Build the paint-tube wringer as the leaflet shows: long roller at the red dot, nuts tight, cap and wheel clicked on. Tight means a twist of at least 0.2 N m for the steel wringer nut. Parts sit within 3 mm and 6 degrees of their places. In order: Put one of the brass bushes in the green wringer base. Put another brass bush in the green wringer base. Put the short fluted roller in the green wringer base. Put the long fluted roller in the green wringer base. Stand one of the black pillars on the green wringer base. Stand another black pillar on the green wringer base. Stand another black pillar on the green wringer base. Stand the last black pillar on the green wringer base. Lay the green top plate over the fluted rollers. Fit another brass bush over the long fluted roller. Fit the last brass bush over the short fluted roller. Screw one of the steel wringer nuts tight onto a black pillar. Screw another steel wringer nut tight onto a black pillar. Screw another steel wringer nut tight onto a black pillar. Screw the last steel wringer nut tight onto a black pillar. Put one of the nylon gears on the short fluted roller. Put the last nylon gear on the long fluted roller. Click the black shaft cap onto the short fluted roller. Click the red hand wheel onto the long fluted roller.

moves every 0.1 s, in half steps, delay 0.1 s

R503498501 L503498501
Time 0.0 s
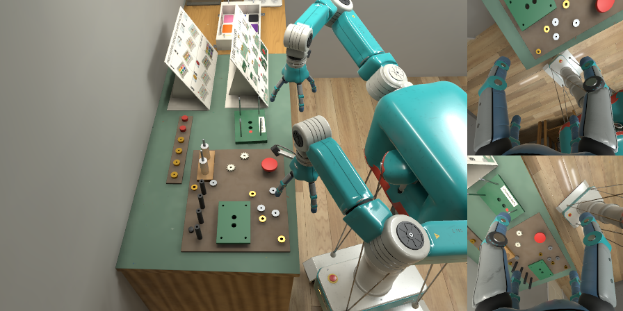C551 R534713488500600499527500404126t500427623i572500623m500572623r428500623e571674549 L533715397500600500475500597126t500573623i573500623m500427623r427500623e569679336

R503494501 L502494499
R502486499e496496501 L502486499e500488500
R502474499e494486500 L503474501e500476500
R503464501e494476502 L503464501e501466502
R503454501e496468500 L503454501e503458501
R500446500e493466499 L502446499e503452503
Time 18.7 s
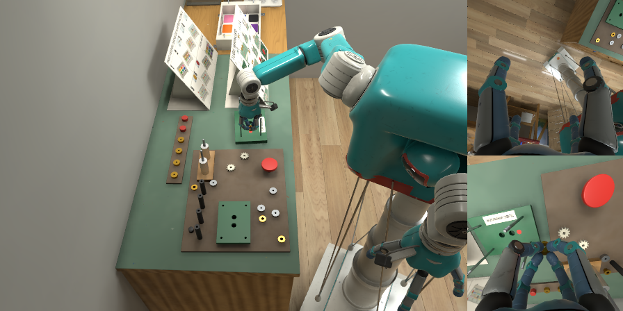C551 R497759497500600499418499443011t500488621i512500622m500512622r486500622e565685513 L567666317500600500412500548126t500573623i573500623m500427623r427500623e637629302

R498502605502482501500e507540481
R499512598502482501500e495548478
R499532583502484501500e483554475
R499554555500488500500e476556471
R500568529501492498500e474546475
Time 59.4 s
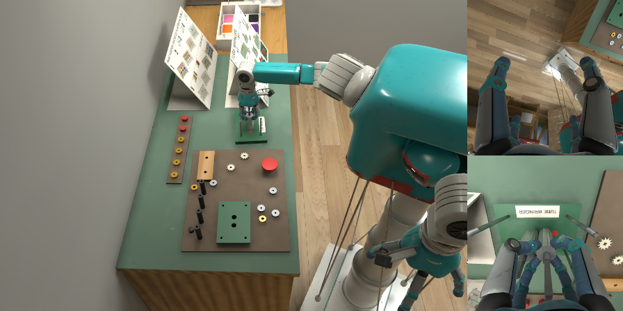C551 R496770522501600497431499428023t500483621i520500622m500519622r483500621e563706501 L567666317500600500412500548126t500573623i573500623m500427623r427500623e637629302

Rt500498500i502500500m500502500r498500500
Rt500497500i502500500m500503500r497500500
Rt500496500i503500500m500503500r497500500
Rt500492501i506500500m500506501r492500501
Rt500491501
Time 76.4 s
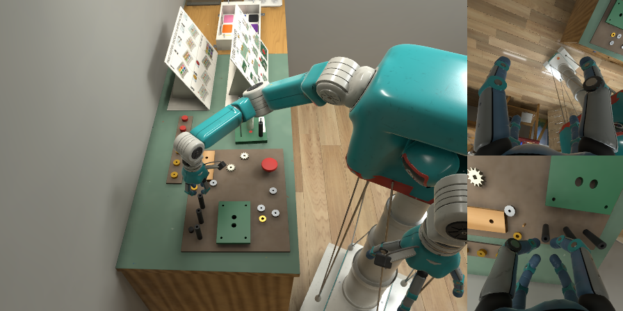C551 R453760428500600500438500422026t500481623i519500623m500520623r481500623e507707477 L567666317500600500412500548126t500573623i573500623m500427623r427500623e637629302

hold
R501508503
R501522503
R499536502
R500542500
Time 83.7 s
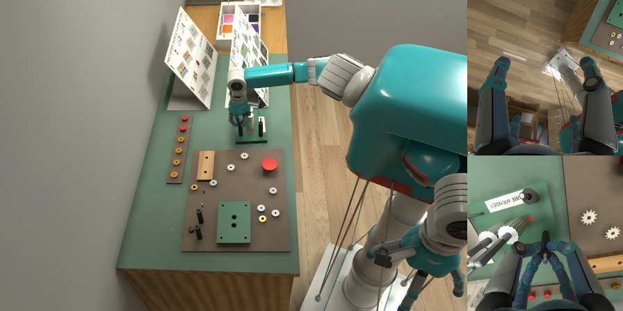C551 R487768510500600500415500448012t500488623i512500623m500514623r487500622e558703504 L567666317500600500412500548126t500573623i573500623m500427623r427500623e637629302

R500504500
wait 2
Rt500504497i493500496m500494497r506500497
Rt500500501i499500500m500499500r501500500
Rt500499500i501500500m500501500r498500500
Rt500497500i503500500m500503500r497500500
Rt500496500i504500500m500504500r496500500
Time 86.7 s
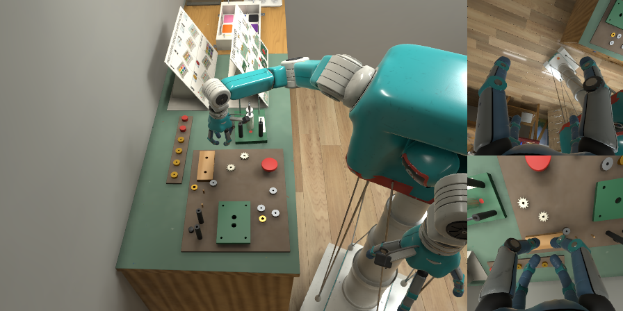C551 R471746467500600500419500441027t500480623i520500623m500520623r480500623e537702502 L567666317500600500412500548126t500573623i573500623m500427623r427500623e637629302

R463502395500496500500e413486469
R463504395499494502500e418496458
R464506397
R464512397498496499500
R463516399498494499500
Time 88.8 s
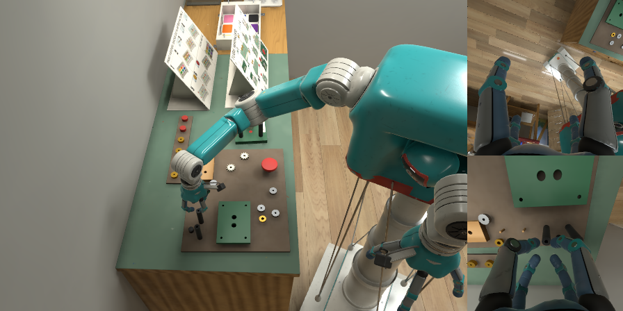C551 R453763413500600500425500434027t500480623i520500623m500520623r480500623e501708468 L567666317500600500412500548126t500573623i573500623m500427623r427500623e637629302

R502538501
R502528501
R499516502
R502508501
hold
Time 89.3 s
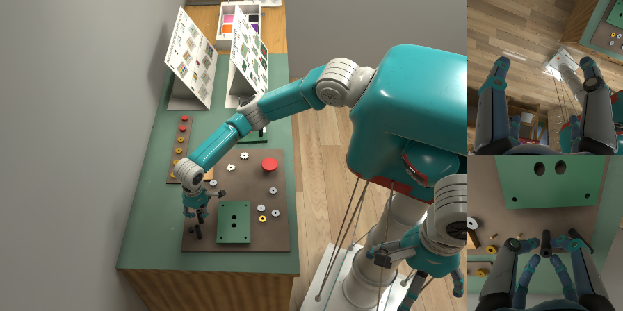C551 R452772413500600500425500434027t500480623i520500623m500520623r480500623e502711466 L567666317500600500412500548126t500573623i573500623m500427623r427500623e637629302

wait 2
Rt500506500i495500500m500496501r504500501
R499498502
Rt500506500i494500500m500495500r504500500
Rt500506500i494500500m500494500r506500500
Rt500505500i494500500m500494500r506500500
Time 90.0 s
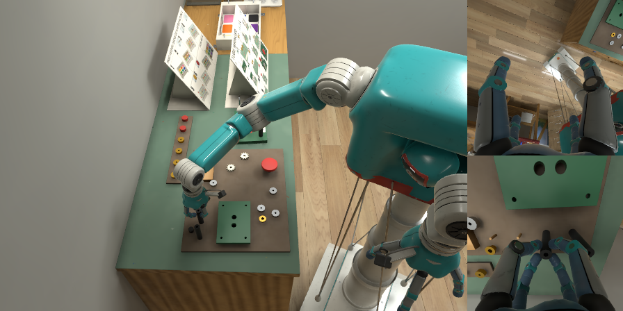C551 R453772413500600500425500434019t500485623i517500624m500518624r483500624e502711465 L567666317500600500412500548126t500573623i573500623m500427623r427500623e637629302

Rt500501500i498500500m500499500
Rt500503498i495500497m500495497r504500498
Rt500507496i490500494m500489494r508500495
Rt500511494i485500492m500485492r513500492
Ri485500492m500484492r514500492
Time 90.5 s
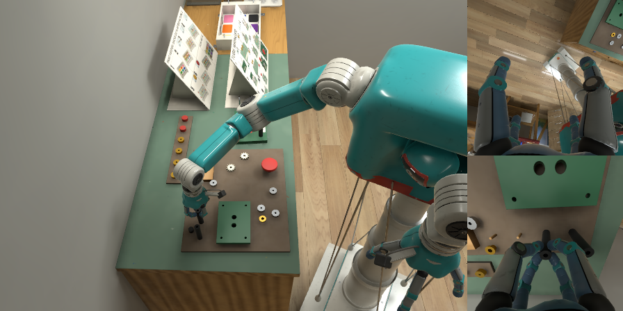C551 R452772413500600500425500434014t500488624i513500624m500515624r486500624e502711465 L567666317500600500412500548126t500573623i573500623m500427623r427500623e637629302

R502492501
R502486501r513500493
R499472502
R500452500
R505438513500498500500
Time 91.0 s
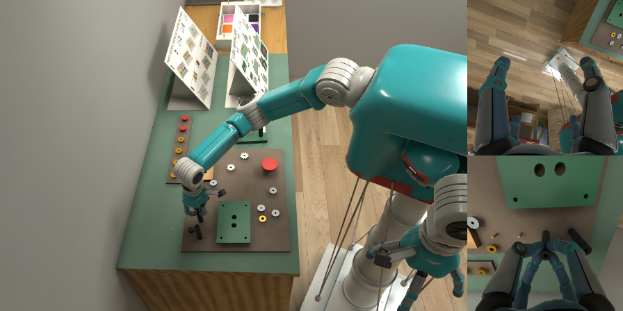C551 R452769413500600500425500434012t500489623i513500623m500515623r487500623e502710466 L567666317500600500412500548126t500573623i573500623m500427623r427500623e637629302

R514434535500494500500
R526438558498490499500
R533446577498490499500
R539452591500490500500
R541458596500488500500
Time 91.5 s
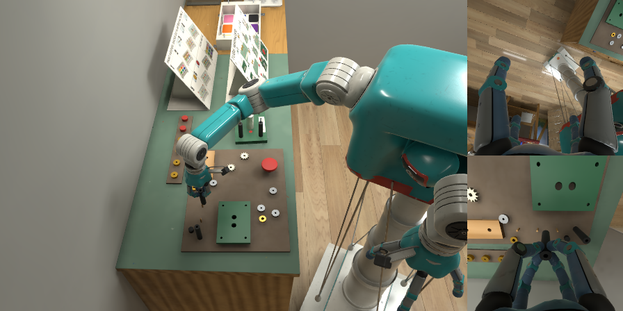C551 R457754424500600500429500430012t500489623i513500623m500514623r487500623e505703480 L567666317500600500412500548126t500573623i573500623m500427623r427500623e637629302

R541464598501488498500e561470577
R541468598501488498500
R542470601501490498500
R543472602500490500500
R543474602500490500500
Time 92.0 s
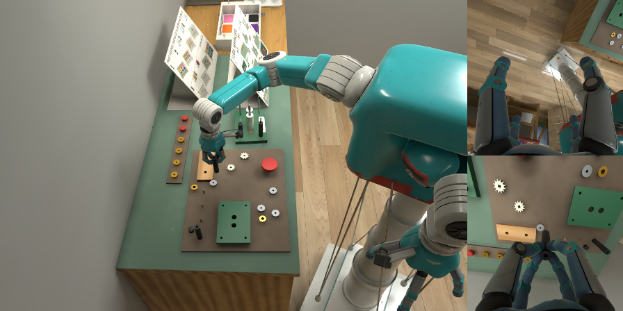C551 R468745451500600500437500423012t500489623i513500623m500514623r487500623e521694500 L567666317500600500412500548126t500573623i573500623m500427623r427500623e637629302

R543476603501490498500
R542478601501490498500e583482534
R542478601500488500500e587502521
R543480603500488500500e588514510
R543482603500490500500e579504506
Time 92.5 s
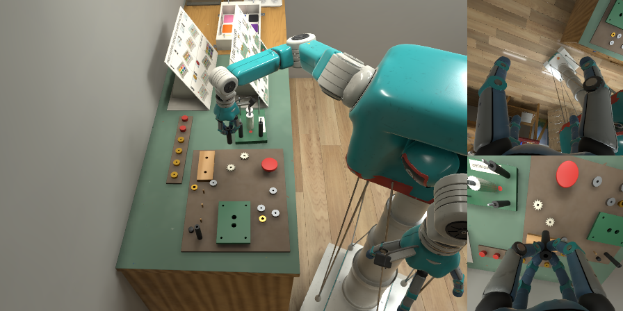C551 R479739478500600500445500417012t500489623i513500623m500514623r487500623e544687511 L567666317500600500412500548126t500573623i573500623m500427623r427500623e637629302

R543484603501490498500e570504501
R542486603501488498500e562512495
R542488603500488500500e556510493
R542490603500490500500e549494499
R544492604501490498500e539498496
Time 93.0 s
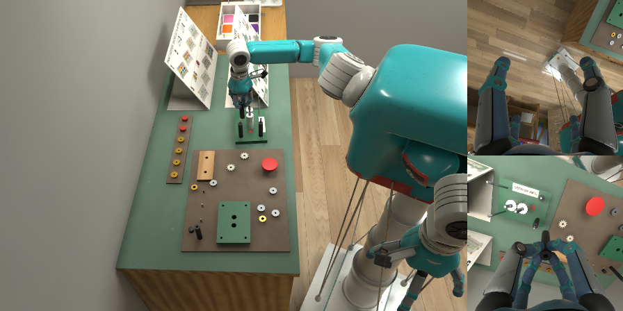C551 R491735506500600499454499411012t500489623i513500623m500514623r487500623e563690511 L567666317500600500412500548126t500573623i573500623m500427623r427500623e637629302

R542496603501488498500e531502495
R541502603500488500500e521508492
R540510600502488501500e515502496
R536518585502488501500e508504497
R525526560502490501500e501516494
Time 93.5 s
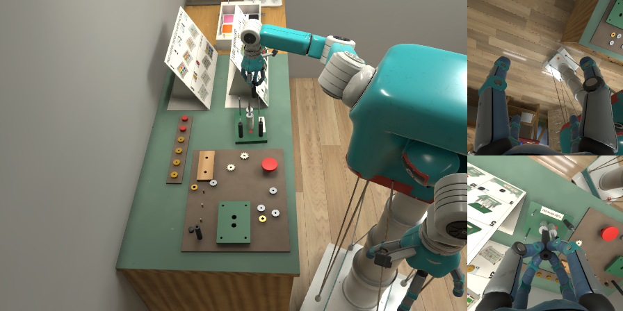C551 R502736533500600499463499407012t500489623i513500623m500514623r487500623e570689510 L567666317500600500412500548126t500573623i573500623m500427623r427500623e637629302

R515530534500492500500e495522491
R505526513e495518491
R500516504
hold
hold
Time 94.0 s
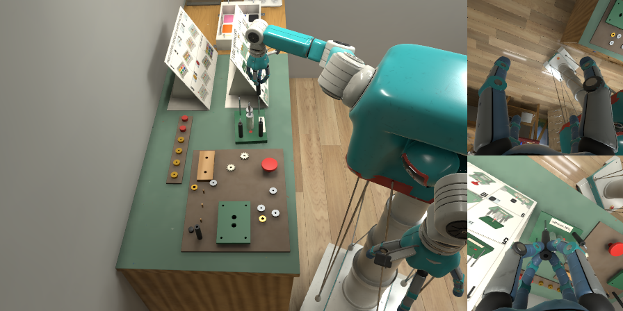C551 R506743542500600499468499405012t500489623i513500623m500514623r487500623e569693508 L567666317500600500412500548126t500573623i573500623m500427623r427500623e637629302

Rm501485492
Rm501485492
Rm501485492
Rm501485492
Rm501485492
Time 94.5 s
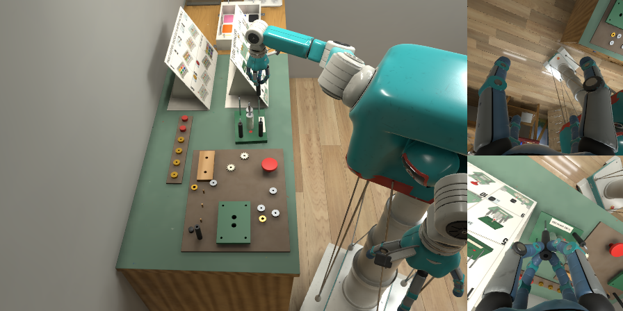C551 R506743542500600500468499405012t500489623i513500623m500514623r487500623e569693508 L567666317500600500412500548126t500573623i573500623m500427623r427500623e637629302

Rm501485492
R502500501m501485492r513501493
R502502501499500502500m502485492r513501493
R504506502498500504500m502485492r513501493
R504508502498500504500m502485492r513501493
R502510501m502485492r513501493
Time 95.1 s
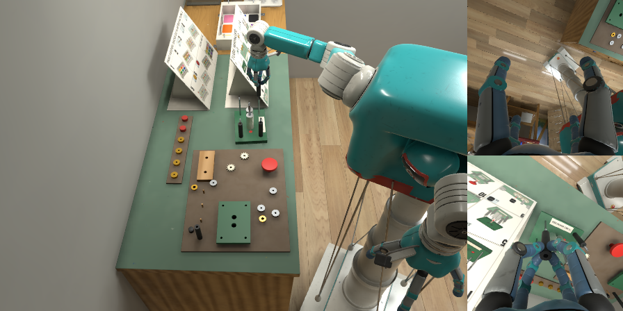C551 R506744542499600499468499405012t500489623i513500623m500514623r487500623e570694508 L567666317500600500412500548126t500573623i573500623m500427623r427500623e637629302

R500510500499500502500m502485492r513501493
R500508500m502485492r513501493
R500504500m502485492r513501493
R500502500m502485492r513501493
Rm502485492r513501493
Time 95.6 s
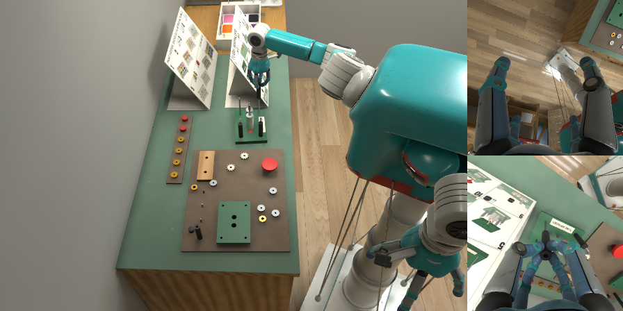C551 R506746542497600498468498405012t500489623i513500623m500514623r487500623e570695507 L567666317500600500412500548126t500573623i573500623m500427623r427500623e637629302

Rm502485492r513501493
Ri486501492m502485492r513501493
Ri486501492m502485492r512501493
R500502500i486501492m502485492r512501493
R500512500i486501493m502485493r512501494
R502526501i486501493m502485493r512501494
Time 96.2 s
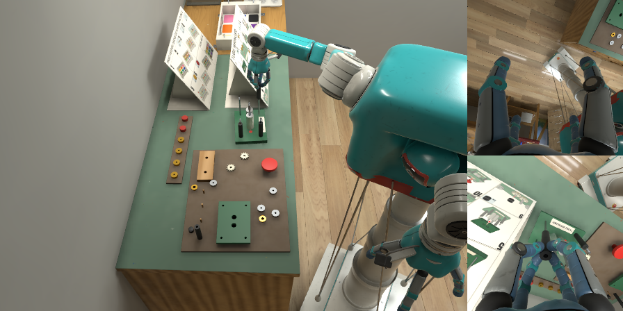C551 R506747542497600498468498405012t500489623i513500623m500514623r487500623e570695507 L567666317500600500412500548126t500573623i573500623m500427623r427500623e637629302

R502538501i486501493m502485493r512501494
R500554500i486501493m502485493r513501494
R500566500i486501493m502485492r513501494
R500568500i486501493m502485492r513501494
R500556500i485501493m502485492
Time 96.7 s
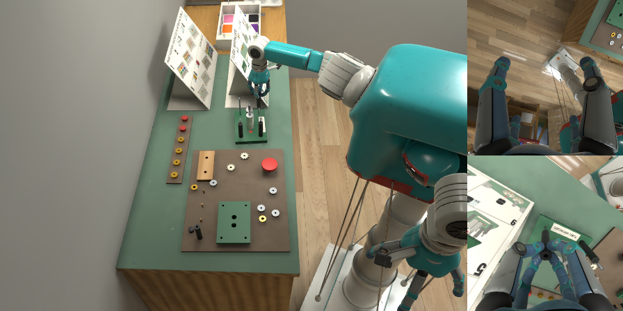C551 R506761542497600498468497405012t500489623i513500623m500514624r487500623e569700505 L567666317500600500412500548126t500573623i573500623m500427623r427500623e637629302

R500542500i485501492m502485492r513501493
R502528501i485501492m502485492r513501493
R500516500i486501492m502485492r513501493
R500506500i486501492m502485492r512501493
R500502500i486501492m502485492r512501493
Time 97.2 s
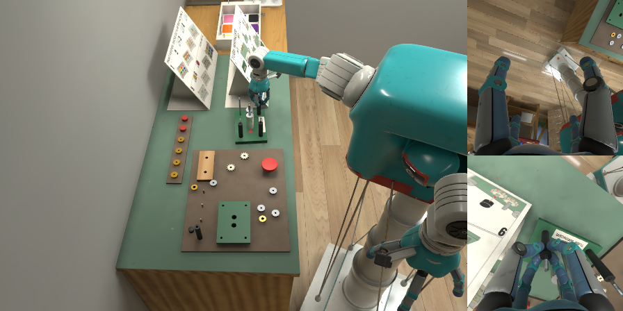C551 R506771542497600498468497405012t500489623i513500623m500514624r487500623e566703502 L567666317500600500412500548126t500573623i573500623m500427623r427500623e637629302

Ri486501493m502485492r512501494
Ri486501493m502485492r512501494
Ri486501493m502485492r512501494
Ri486501493m502485492r512501494
Rt500504498i493500497m501492497r506500497
Rt500501500i499500500m500499500r501500500
Rt500499500i501500500m500501500r499500500
Rt500497500i503500500m500503500r497500500
Rt500496499i504500499m500504499r496500499
Rt500493499i506500499m500506499r494500499
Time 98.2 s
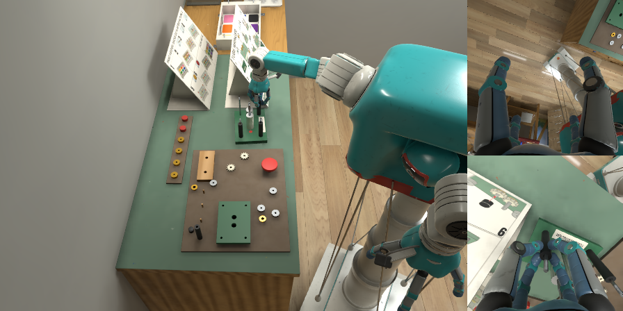C551 R506771542497600498468498405017t500486623i515500624m500517624r485500623e566703502 L567666317500600500412500548126t500573623i573500623m500427623r427500623e637629302

Rt500495500i504500500m500503500r496500500
hold
hold
hold
R500484500
R500468500e505496503
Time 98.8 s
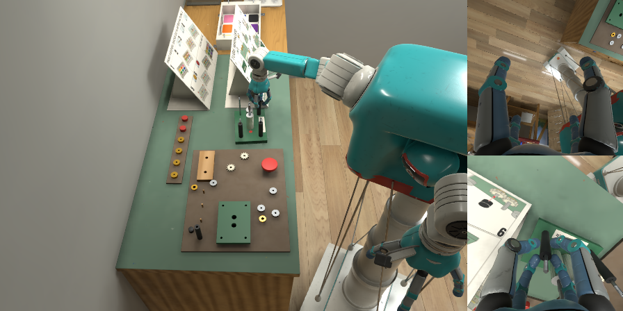C551 R506771542497600498468498405026t500481623i520500623m500520624r481500623e566704502 L567666317500600500412500548126t500573623i573500623m500427623r427500623e637629302

R502446501
R499430497
R493424481501502498500
R485430462501504498500
R477446436500504500500
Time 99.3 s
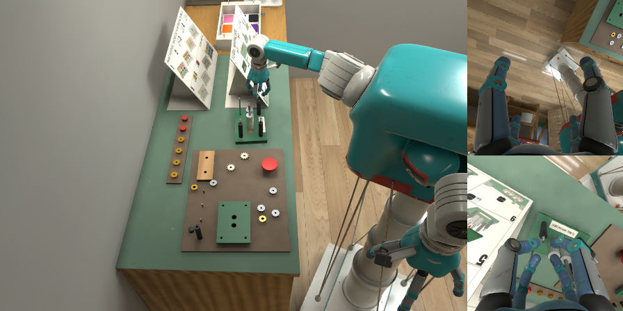C551 R506757541498600499468498405026t500481623i520500623m500520624r480500623e569699505 L567666317500600500412500548126t500573623i573500623m500427623r427500623e637629302

R468460412498506499500
R463472399498506499500e489526486
R460476396500506500500e479530484
R461484398500506500500e473530483
R460486396498504499500e464528483
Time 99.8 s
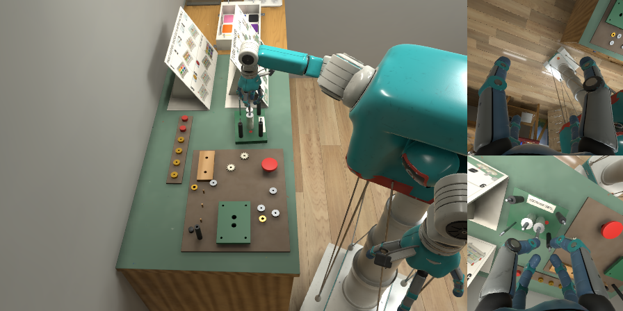C551 R496746515498600500462499407026t500481623i520500623m500520624r480500623e568703503 L567666317500600500412500548126t500573623i573500623m500427623r427500623e637629302

R460488396498504499500e459518492
R460490396500504500500e457504502
R461494394500504500500e450494508
R461494394500506500500e441488508
R461496394498506499500e431480510
